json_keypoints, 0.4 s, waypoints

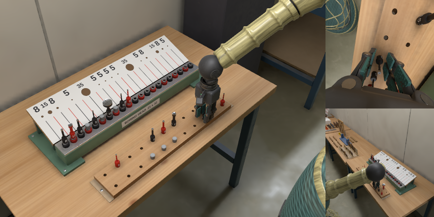R 590 -319 49, 1 0 -100, 97 -24 0, 30. Base. Camera 220 600 1043, 37 -61 -70, -85 -53 0
{"arm": {"points": [589.2, -319.0, 168.6, 565.4, -312.4, 48.5, 614.3, -324.7, 48.7]}, "base": [0.0, 0.0, 0.000]}

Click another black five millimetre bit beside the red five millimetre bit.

{"arm": {"points": [589.3, -318.8, 163.2, 565.4, -312.1, 43.1, 614.2, -324.4, 43.3]}}
